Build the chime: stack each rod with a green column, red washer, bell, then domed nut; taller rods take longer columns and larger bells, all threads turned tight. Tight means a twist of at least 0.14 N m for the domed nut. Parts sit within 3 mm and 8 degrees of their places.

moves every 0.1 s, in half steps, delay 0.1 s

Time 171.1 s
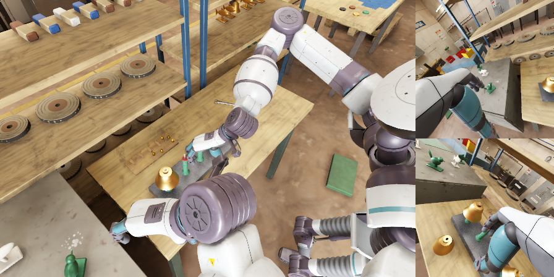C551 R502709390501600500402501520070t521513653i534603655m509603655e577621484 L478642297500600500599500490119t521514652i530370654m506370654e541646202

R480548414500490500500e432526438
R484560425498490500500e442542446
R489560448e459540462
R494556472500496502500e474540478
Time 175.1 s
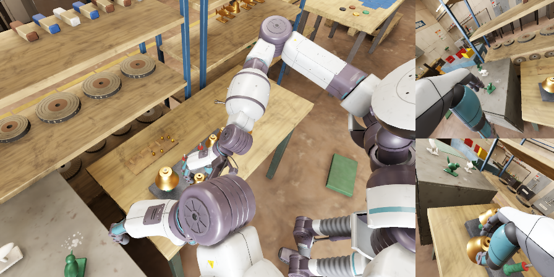C551 R498714380500600500401500511041t522525653i534587654m509586654e568625476 L477642297500600500599500490119t521514652i530370654m506370654e541646202

R501444570e562466545
R503462560500502498500 Le495506505
R500462553
R500466564
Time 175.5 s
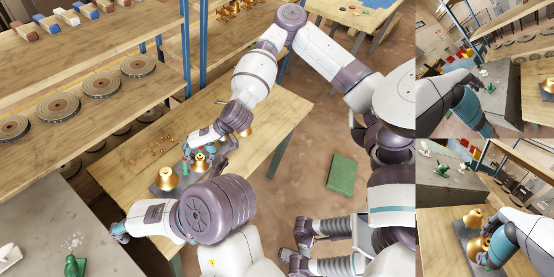C551 R498703394500600499401500511041t522525653i534587654m509586654e581618486 L478642297500600500599500490119t521514652i530370654m506370654e542645201

R498460580
R501470588
R503488585502500500500e562502536
R502516564e541510526
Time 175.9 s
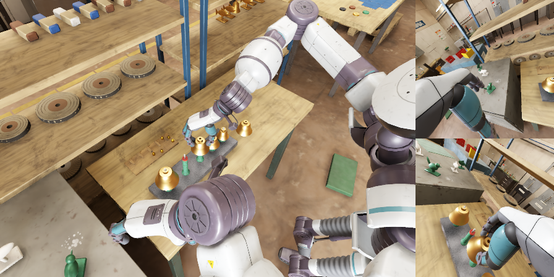C551 R498697410500600499401500511041t522525653i534587654m509586654e594616495 L478642297500600500599500490119t521514652i530370654m506370654e541646202

R499542541e521522517
R500560520e502532509
R499562506e493532505
R500548500e490522500
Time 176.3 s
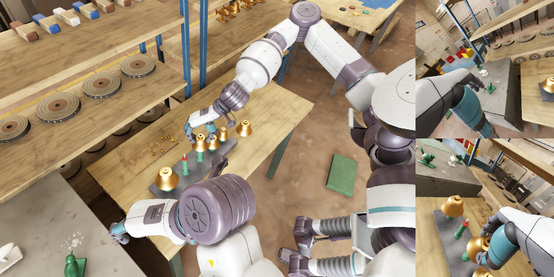C551 R499706418500600500401500511041t522525653i534587654m509586654e600621499 L477642297500600500599500490119t521514652i530370654m506370654e541646202

R502528498e492512498
R500508498e496508499
R500502498e498504500
hold
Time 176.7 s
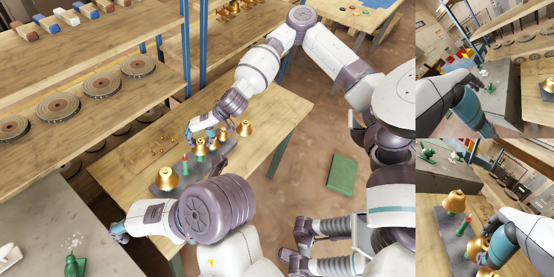C551 R499712418500600500401500511041t522525653i534587654m509586654e598624499 L477642297500600500599500490119t521514652i530370654m506370654e541646202

hold
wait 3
R500500500
R500502500
R500504500
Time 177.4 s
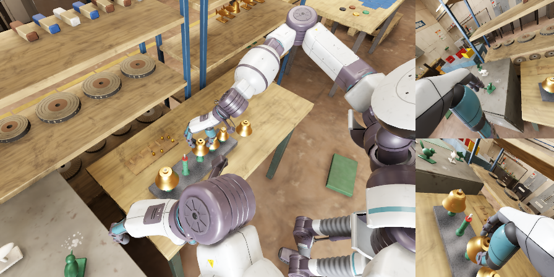C551 R499713418500600500401500511041t522525653i534587654m509586654e598625499 L477642297500600500599500490119t521514652i530370654m506370654e541646202

R500506500
R500510500
R500510500
R500510500
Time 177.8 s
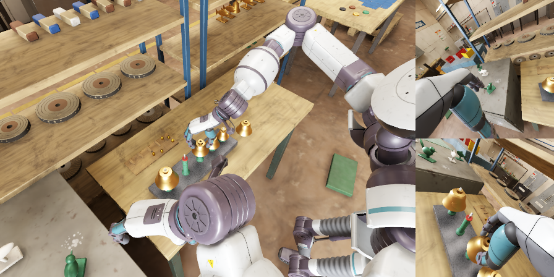C551 R499714418500600500401500511041t522525653i534587654m509586654e598626499 L477642297500600500599500490119t521514652i530370654m506370654e541646202

R500510498
R500510498
R500510500
R500510500
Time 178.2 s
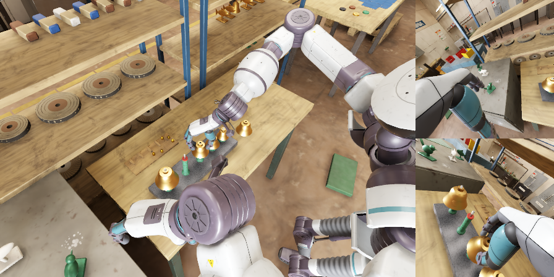C551 R499717418500600500401500511041t522525653i534587654m509586654e597627499 L477642297500600500599500490119t521514652i530370654m506370654e541646202

R502510500
R500508500
R500508500
R500506500
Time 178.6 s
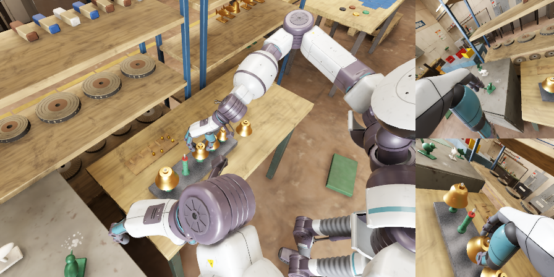C551 R499719418500600500401500511041t522525653i534587654m509586654e597629499 L477642297500600500599500490119t521514652i530370654m506370654e541646202

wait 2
R500502500t501512498i499494499m499494498
Rt500503500i500499500m500498500
Rt500499500i500501500m500501500
R502500500
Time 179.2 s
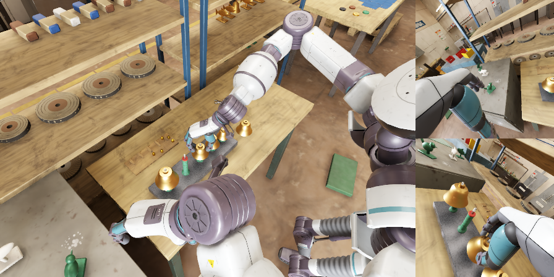C551 R499720418500600500401500511042t522525653i534587655m509587654e596629499 L477642297500600500599500490119t521514652i530370654m506370654e541646202

R502490500i500501500m500501500
R500476500t500499500i500501500m500501500
R500450500t500496500i500504500m500504500e508468500
R505432503500502500500t500493500i500509500m500509500e516458500
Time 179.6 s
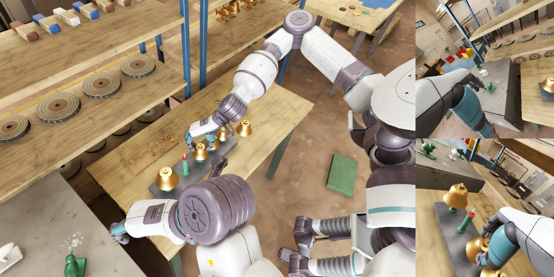C551 R499718418500600500401500511044t522523653i534588655m509588655e597628499 L477642297500600500599500490119t521514652i530370654m506370654e541646202

R515430514500508500500t500491500i500511500m500511500e527462506
R533448528500516498500t500490500i500512500m500512500e540476515
R549464548500526500500t500490500i500510500m500510500e554486522
R564492562500534498500t500494500e561502528
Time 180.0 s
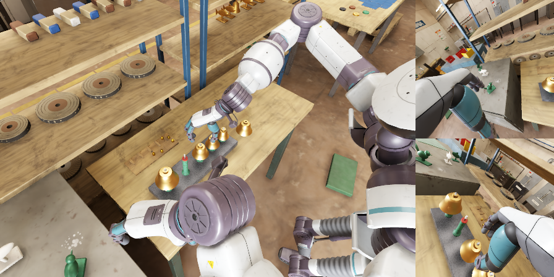C551 R502705421500600500401500517065t522514653i534600655m509600655e603621501 L477642297500600500599500490119t521514652i530370654m506370654e541646202

R571510569500538500500t500498500e564510527
R572524570500538500500e562518524
R569530565500536498500e560520524
R563530559500534498500
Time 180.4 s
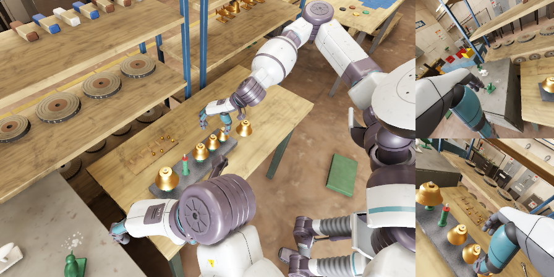C551 R516705435499600499409500542077t522509653i534606655m509606655e617623507 L478642297500600500599500490119t521514652i530370654m506370654e541646202

R551528546502528498500
R541524536502522498500
R543528538502522498500
R551532546500526498500
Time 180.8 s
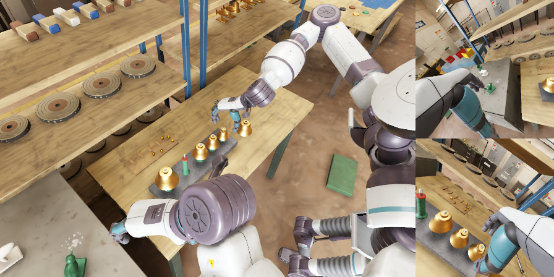C551 R528711445500600500420500560077t522509653i534606655m509606655e627628510 L478642297500600500599500490119t521514652i530370654m506370654e541646202

R561536559500532498500e554524514
R569540567500536498500e561524512
R573542568500538500500e567526511
R571544565500538500500
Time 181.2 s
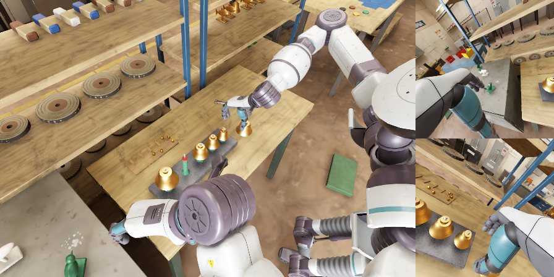C551 R540718456500600499435501576077t522509653i534606655m509606655e639633513 L477642297500600500599500490119t521514652i530370654m506370654e541646202

R561536559500532498500
R549530548502526498500
R532520530502518498500
R519512517502510498500
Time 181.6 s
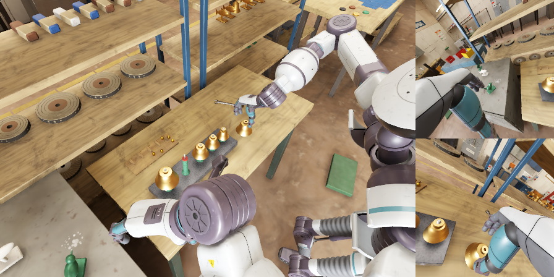C551 R554726469500600499455501589077t522509653i534606655m509606655e652639514 L478642297500600500599500490119t521514652i530370654m506370654e541646202

R506504508500504498500
R503502503
hold
hold
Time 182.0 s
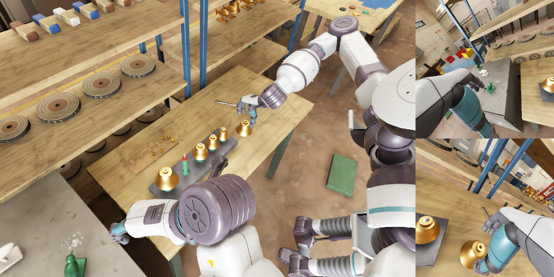C551 R557728471501600499459501591077t522509653i534606655m509606655e654640514 L477642297500600500599500490119t521514652i530370654m506370654e541646202

hold
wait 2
R498512500t500505500i500497500m500496500
R498524500t500506500i500495500m500495500
R498542498t500506500m500495500
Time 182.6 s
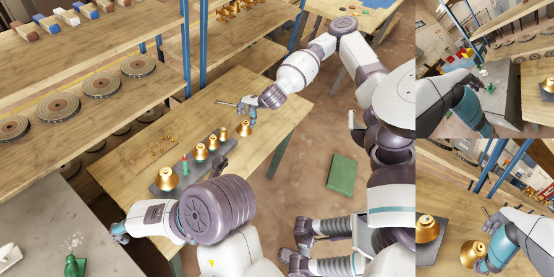C551 R557729471501600500459501591073t522511653i534605655m509604655e654640514 L478642297500600500599500490119t521514652i530370654m506370654e541646202

R498552498500502502500t500505500i500495500m500495500e476510499
R498544500t500504500i500495500m500495500e482506500
R498528500t500504500i500495500m500495500
R500512498t499504500i500495500m500495500
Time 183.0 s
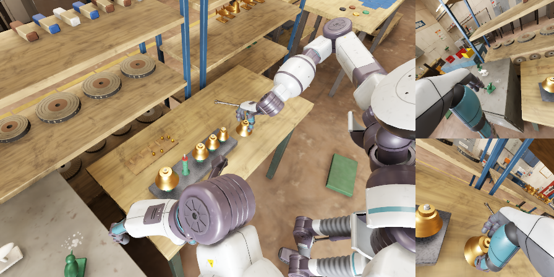C551 R556738471501600500460500592061t522517653i534598655m509598655e650642514 L477642297500600500599500490119t521514652i530370654m506370654e541646202

Rt499504500i500495500m500495500
Rt500504500i500494500m500495500
Rt500504500i500494500m500495500
Rt500499500i500494500m500499500
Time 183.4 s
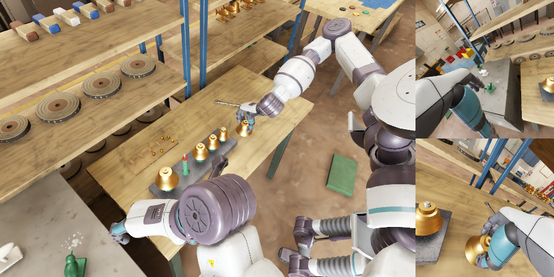C551 R556739470500600500460500592051t521521653i534592655m509593655e649643514 L478642297500600500599500490119t521514652i530370654m506370654e541646202

Rt500501500i499499500m500499500
R500500500t501508499i499497499m500496498
Rt501515498i499495499m500493498
Rt501519497i499492498m500491497
hold
Rt501518497i499491498m499490498
hold
R500498500
R500488500
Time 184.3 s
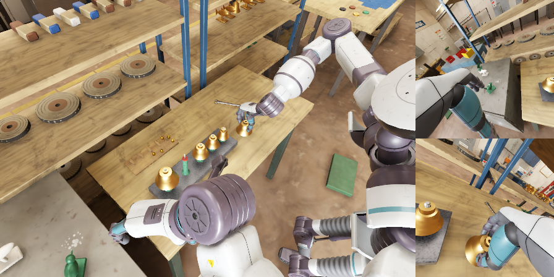C551 R556739470500600500460501592047t521523653i534589654m509591655e649643514 L477642297500600500599500490119t521514652i530370654m506370654e541646202

R498474500
R495450497
R492426490500498500500
R480408479500496500500e492464498
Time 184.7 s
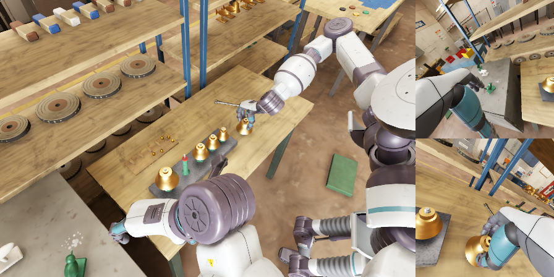C551 R556734470500600499460501592047t521523653i534589654m508591655e650642514 L477642297500600500599500490119t521514652i530370654m506370654e541646202

R467404466500494500500
R451410454502492498500
R443420444500490498500
R434430438500490498500
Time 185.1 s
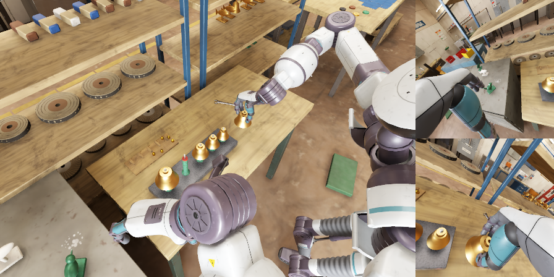C551 R549716464500600500456500590047t521523653i534589654m508591655e645634514 L478642297500600500599500490119t521514652i530370654m506370654e541646202

R433438434500490498500e401450476
R429446431500488500500e400450469
R428452426500488500500e405454468
R430460429500488500500e409462465
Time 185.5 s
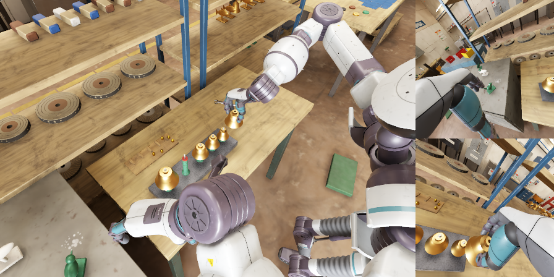C551 R535702450501600500449500586047t521523653i534589654m508591655e625624509 L477642297500600500599500490119t521514652i530370654m506370654e541646202

R434468436500490500500e416472463
R444474446500492502500e435478469
R451478454500492502500e445482471
R447478451500492502500e443482469
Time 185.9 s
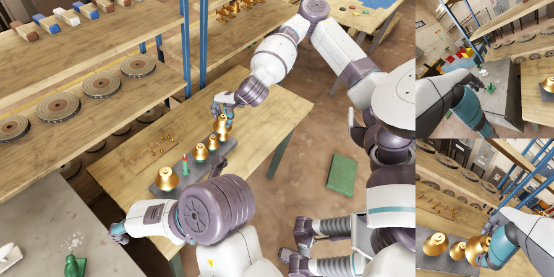C551 R521696437501600500443500582047t521523653i534589654m508591655e607618502 L477642297500600500599500490119t521514652i530370654m506370654e541646202

R439476441500490500500e432480458
R429478431500488500500e425480450
R423478423500488502500e424480446
R421484421500488502500e421490441
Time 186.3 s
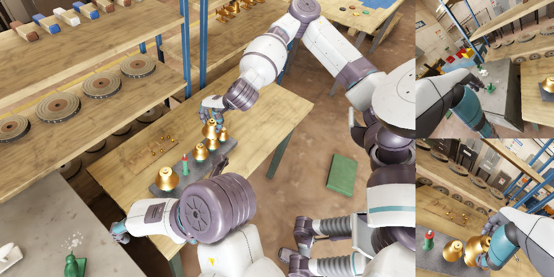C551 R508691425501600500438500578047t521523653i534589654m508591655e593614493 L478642297500600500599500490119t521514652i530370654m506370654e541646202

R421490421500488500500e423492440
R424504426498488500500e426504438
R431520431500488502500e435512444
R448542447500492502500e448522458
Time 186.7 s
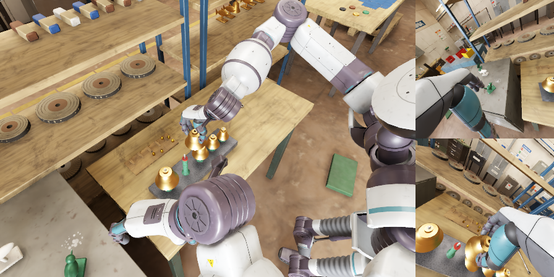C551 R491690408502600500431501572047t521523653i534589654m508591655e576612480 L477642297500600500599500490119t521514652i530370654m506370654e541646202

R466558468500494502500e461530471
R485568486t500518497i499492499
R496564499
R502550502
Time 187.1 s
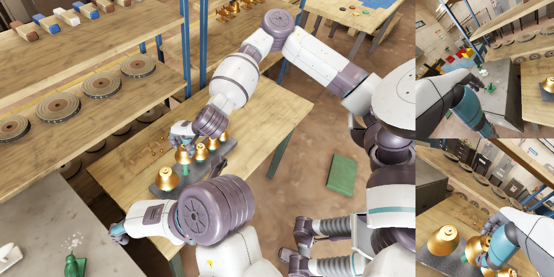C551 R482701400501600501428501569047t521523653i534589654m508591655e566618473 L477642297500600500599500490119t521514652i530370654m506370654e541646202

R502528502
R500510500
hold
R502498500
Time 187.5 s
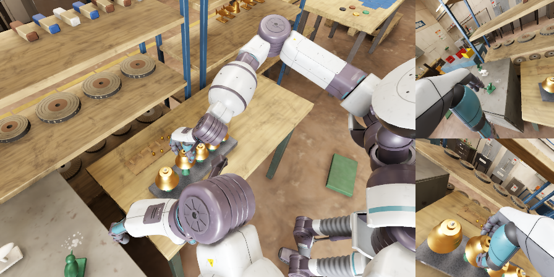C551 R483709401501600500428500569047t520523653i534589655m508591655e565622473 L477642297500600500599500490119t521514652i530370654m506370654e541646202

hold
hold
R500498500
hold
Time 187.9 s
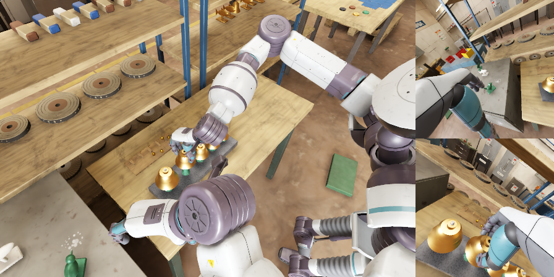C551 R483709401501600500428500569047t520523653i534589655m508591655e565622473 L477642297500600500599500490119t521514652i530370654m506370654e541646202

hold
R500498498
R500500498
R500504498
R500508498
R500510498
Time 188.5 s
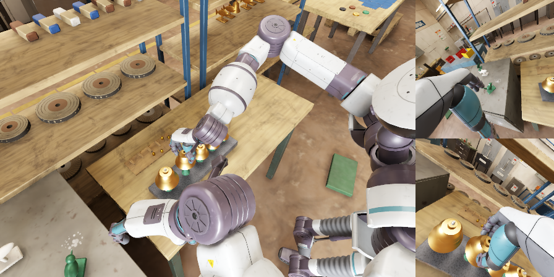C551 R483710400501600500428500569047t520523653i534589655m508591655e565623473 L477642297500600500599500490119t521514652i530370654m506370654e541646202

R500510500
R500508500
R500508500
R500508500
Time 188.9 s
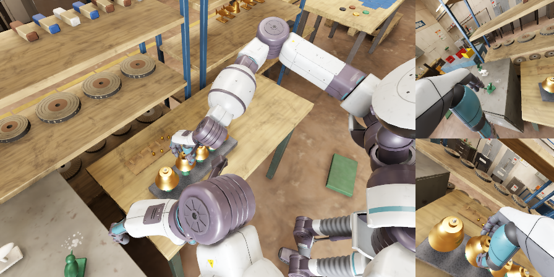C551 R483712400501600500428500569047t520523653i534589655m508591655e564624472 L477642297500600500599500490119t521514652i530370654m506370654e541646202

R502510500
R502510500
R502512500
R500510500
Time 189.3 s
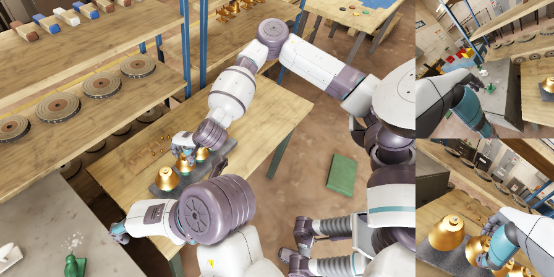C551 R483714400501600500428500569047t520523653i534589655m508591655e564626472 L477642297500600500599500490119t521514652i530370654m506370654e541646202

R500510500
hold
hold
R500502500
